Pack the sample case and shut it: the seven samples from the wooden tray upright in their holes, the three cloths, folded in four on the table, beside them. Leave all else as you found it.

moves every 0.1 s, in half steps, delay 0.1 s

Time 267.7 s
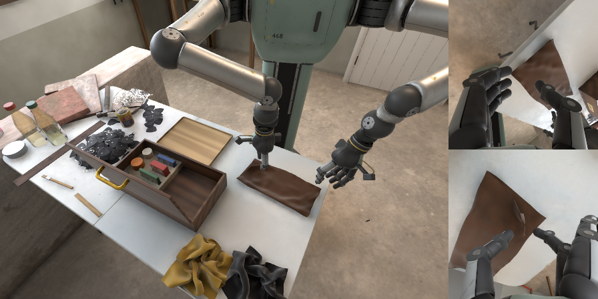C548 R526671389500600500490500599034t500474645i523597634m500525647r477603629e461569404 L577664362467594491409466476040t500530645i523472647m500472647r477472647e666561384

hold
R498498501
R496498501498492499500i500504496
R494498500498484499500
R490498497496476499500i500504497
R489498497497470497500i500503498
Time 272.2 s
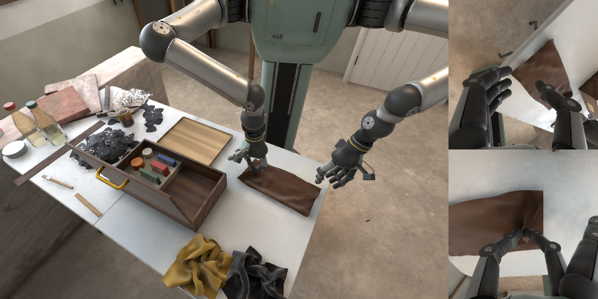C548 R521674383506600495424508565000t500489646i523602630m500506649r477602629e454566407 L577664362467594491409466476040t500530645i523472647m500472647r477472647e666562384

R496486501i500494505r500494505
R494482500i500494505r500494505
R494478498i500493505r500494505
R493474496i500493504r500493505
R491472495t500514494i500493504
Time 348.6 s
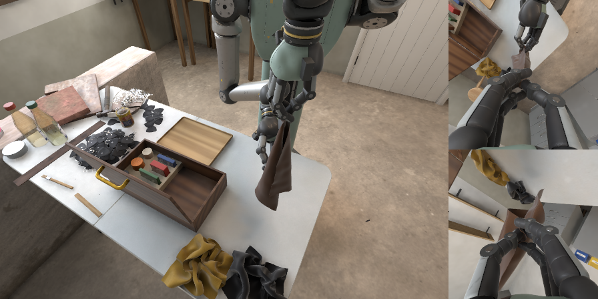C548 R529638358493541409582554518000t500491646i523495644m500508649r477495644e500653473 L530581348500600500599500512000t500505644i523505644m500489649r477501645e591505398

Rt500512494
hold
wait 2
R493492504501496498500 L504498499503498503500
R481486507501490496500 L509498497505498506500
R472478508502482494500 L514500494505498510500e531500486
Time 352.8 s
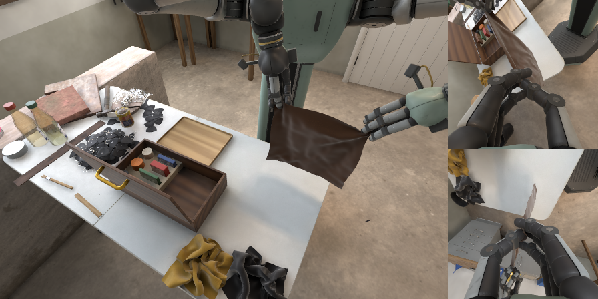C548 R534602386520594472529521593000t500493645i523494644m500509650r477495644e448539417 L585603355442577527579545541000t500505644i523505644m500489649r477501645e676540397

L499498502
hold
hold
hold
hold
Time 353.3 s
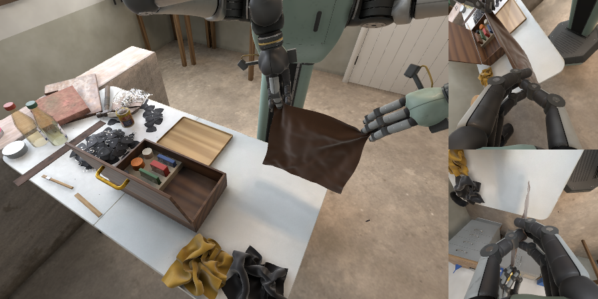C548 R534602386520594472529521593000t500493645i523494644m500509650r477495644e448540417 L585603355442576527579546541000t500505644i523505644m500489649r477501645e676541397

hold
hold
hold
hold
hold
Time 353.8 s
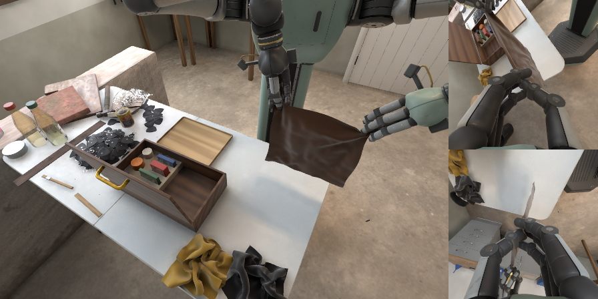C548 R534602385520594472529521593000t500493645i523494644m500509650r477495644e448540417 L585603355442576527579545541000t500505644i523505644m500489649r477501645e676541397

hold
hold
hold
hold
hold
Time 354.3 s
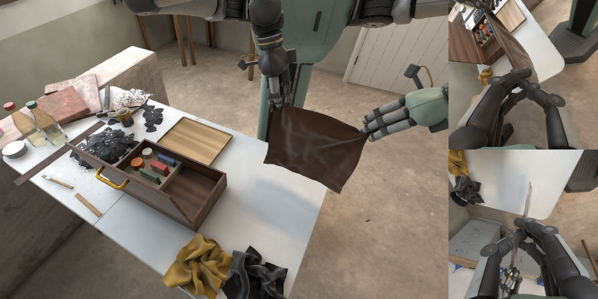C548 R534602385520594472529521593000t500493645i523494644m500509650r477495644e448540417 L585603355442576527579545541000t500505644i523505644m500489649r477501645e676541397

hold
hold
hold
hold
R500508506e502498501 L502508507
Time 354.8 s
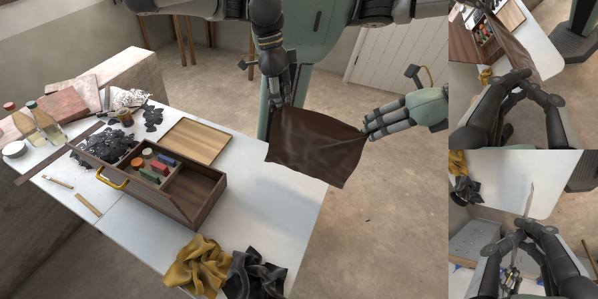C548 R534602385520594472529521593000t500493645i523494644m500509650r477495644e448540417 L585603355442576527579545541000t500505644i523505644m500489649r477501645e676541397

R503518511502502499500e499498502 L505518512
R505526512503502497500e496498505 L506530514
R503534509504504495500e494498506 L507536512
R499536504506504495500e491498508 L502538507502498499500
R494534498508504494500e489500509 L496536499506498495500
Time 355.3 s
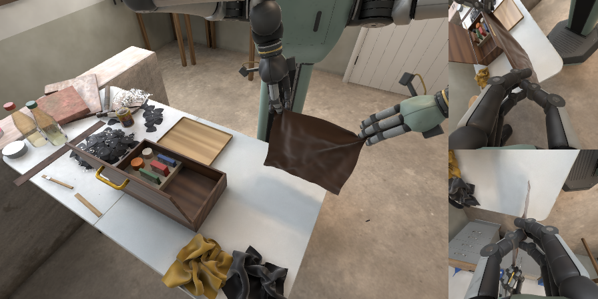C548 R535609387522594474531518593000t500493645i523494644m500509650r477495644e448539418 L587610357442576527579545541000t500505644i523505644m500489649r477501645e678543398

R488530486509506492500e488504511 L490532486508498494500
R482530478511506493500e485514508 L482528478510498495500
R477530472510504495500 L479528473510498495500
R476528468510506495500 L478526468511498493500
R476528468512506493500 L477526466511498493500
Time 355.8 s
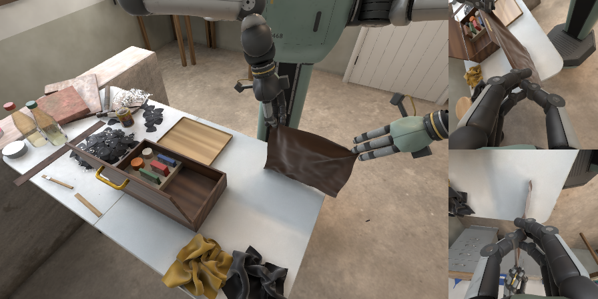C548 R531618382526595482536508593000t500493645i523494644m500509650r477495644e444541420 L583619352445577533580538547000t500505644i523505644m500489649r477501645e671544391

R478528470511504493500 L478526468508498494500
R480528471507504496500 L479528473506500495500
R481528473505502497500 L481528473
R483528474502502499500 L483528474501500498500
R482530476502502499500 L483526474501500498500
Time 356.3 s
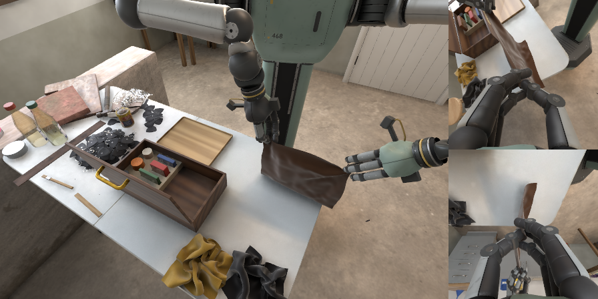C548 R526626373529595489540498592000t500493645i523494644m500509650r477495644e442548419 L578627343448577538581531549000t500505644i523505644m500489649r477501645e657546381

R482528476502502499500 L483526474502500499500
R481528473505502497500 L482528476502500499500
R481528473 L482528476501500496500
R483530474502500499500 L483528474501502496500
R482528476502502499500 L483528474
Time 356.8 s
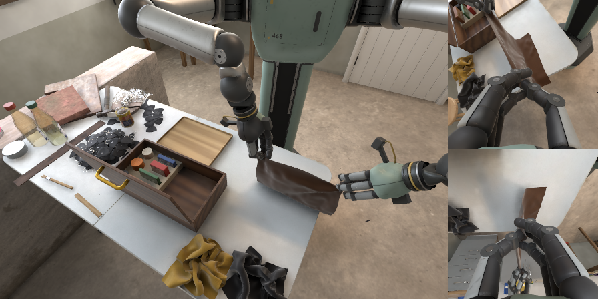C548 R521634365531595492541494591000t500493645i523494644m500509650r477495644e442553418 L573635335450577540583528549000t500505644i523505644m500489649r477501645e645549375

R480528475504502499500 L483528474502500499500
R483528474505502497500 L483528474502500499500
R483528474 L483528474501500498500
R481528473502502499500 L483528474501500498500
R482530476504502499500 L483528474501502498500
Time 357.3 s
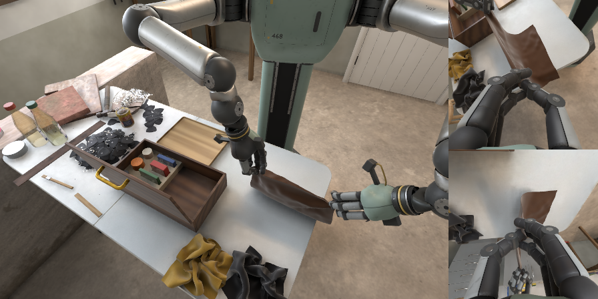C548 R517642358532595496542490590000t500493645i523494644m500509650r477495644e444558416 L569643327452577542583526549000t500505644i523505644m500489649r477501645e631555370

R482528476 L482528476503502497500
R481528473502500499500 L483528474
R481528473503502497500 L483528474501500498500
R484528476503502497500 L484528476501500498500
R487520481502502499500 L487520481501500498500
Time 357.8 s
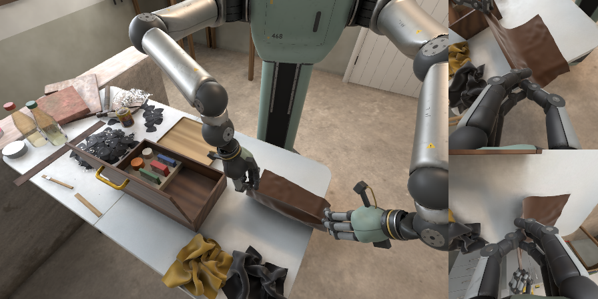C548 R512651350534594499543485589000t500493645i523494644m500509650r477495644e448562412 L564651319454577545585523548000t500505644i523505644m500489649r477501645e612565368

R491514487 L491514489
R495506494500500500500 L497506497500500500500
hold
hold
hold
hold
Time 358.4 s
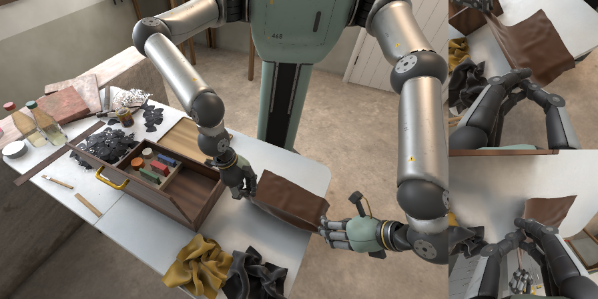C548 R510654347535594500543484589000t500493645i523494644m500509650r477495644e450564410 L562654316454577545585522548000t500505644i523505644m500489649r477501645e604573369

hold
hold
L502496507
hold
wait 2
R506500508497500503500 L505500510498502501500
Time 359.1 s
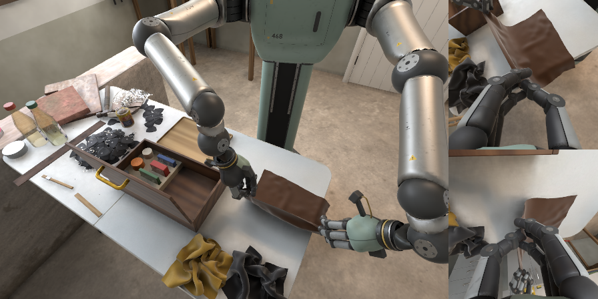C548 R510654347535594500543484589000t500493645i523494644m500509650r477495644e450564410 L562654317454577545585522548000t500505644i523505644m500489649r477501645e604573369

R509502517494498506500 L509502517493504504500
R515504526489496509500 L515502526488504507500
R522504532486496512500 L519504533485506508500
R524504537484496512500 L521506534484508510500
R523506536484496512500 L519508533484510510500
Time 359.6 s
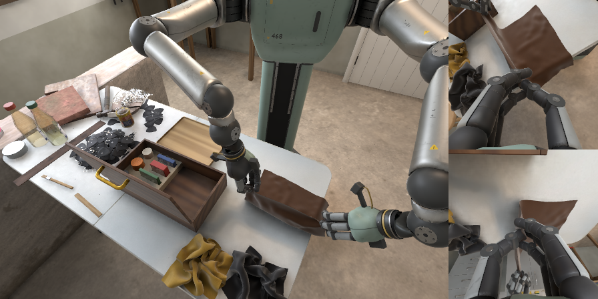C548 R514655353527596492541495591000t500493645i523494644m500509650r477495644e448564412 L565656322452578540585531542000t500505644i523505644m500489649r477501645e616566368

R521510534486496512500 L518510531484510510500
R519512533486494512500 L516510530483510507500
R519512533486494512500 L518512531483510507500
R521514534488494513500 L518512531483510507500
R521516534488494511500 L518514531483510507500
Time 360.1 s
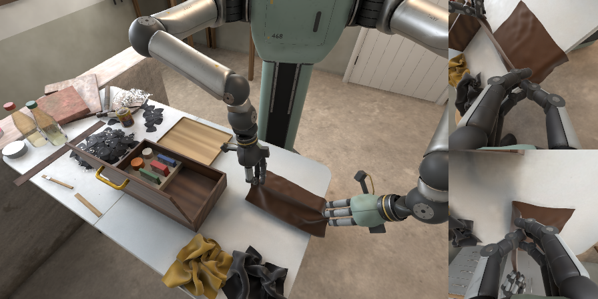C548 R519658361517596480536513592000t500493645i523494644m500509650r477495644e447564413 L570659330449580533586543528000t500505644i523505644m500489649r477501645e637564371

R519516533488494511500 L516516530481510507500
R517518532488496511500 L516516530481512507500e539498516
R520518531486494510500 L517516528483512507500
R519518533488494511500 L517516528483510507500
R519518533488496511500 L516520530486510506500
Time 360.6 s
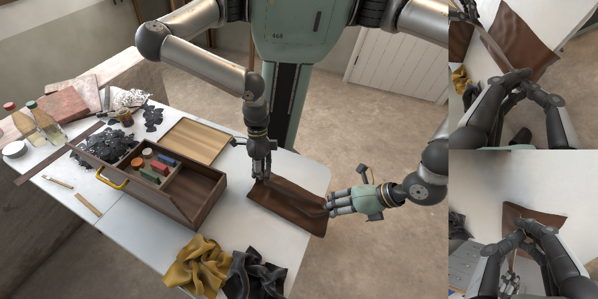C548 R524663369509595469529527592000t500493645i523494644m500509650r477495644e451566410 L574664337447581525585552511000t500504644i523505644m500489649r477501645e650564375

R520518531488496511500e537504476 L519520529486510504500
R518518531490496514500e546506472 L517518528486508504500
R517518532492496514500e552510472 L517520528487508502500
R517518532492498512500 L517520528489508503500
R517520532492498512500 L517520528489508503500e528524519
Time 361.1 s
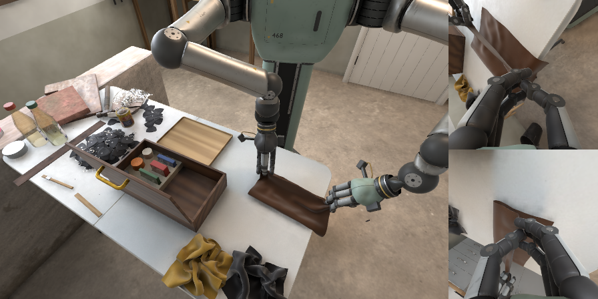C548 R529668377499592461522539590000t500493645i523494644m500509650r477495644e462569403 L579670344446582519583556497000t500504644i523505644m500489649r477501645e659565380

R517518532492496512500e566504474 L515520526489506503500e528524517
R515514527493496510500e564492475 L515518521489506503500e520514510
R509508517494498506500e549488483 L510512516
R503506511497500503500 L503504509496502501500
L499500504498502499500
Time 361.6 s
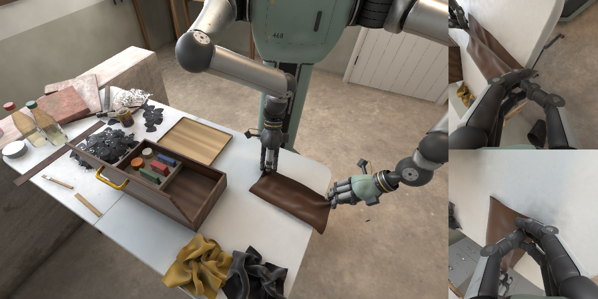C548 R532672383492589454516546587000t500493645i523494644m500509650r477495644e478569397 L582675349444582515581557488000t500504644i523505644m500489650r477501645e666569384

L498498501
hold
hold
hold
L498498499
hold
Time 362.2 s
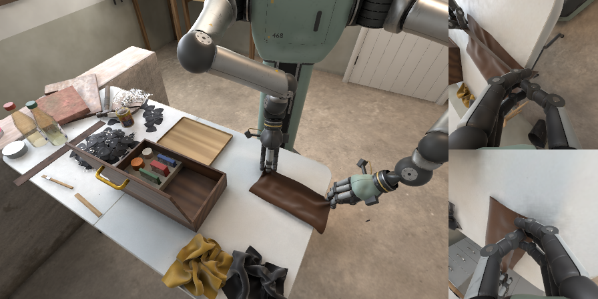C548 R532673383492589454516546587000t500493645i523494644m500509650r477495644e479569397 L582675349445582515581557487000t500504644i523505644m500489650r477501645e666569384

hold
hold
Rt500507496i500503501m500489495r500502500 Lt500495497i500497501m500511495r500497500
Rt500495499i500516503m500502497r500515503 Lt500508500i500484503m500499497r500486502
Rt500480500i500524502m500512498r500523502 Lt500522501i500476502m500488497r500479502
Rt500477501i500527502m500517498r500527502 Lt500523502i500474502m500482498r500476502
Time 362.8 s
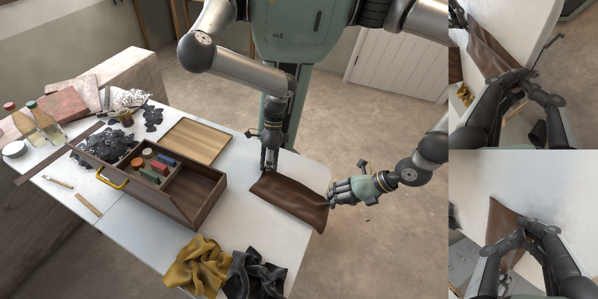C548 R532673383492589454516546587000t500492644i523502646m500510648r477502646e479569397 L582675349445582515581557487001t500507643i523497646m500489648r477495646e666569384

R499496502t500479501m500515499r500519500 Lt500522501i500482500
Ri500515500m500513499r500515500 Lt500513500i500485500r500487500
R499498502t500494500i500509500r500509500
hold
Rm500502500
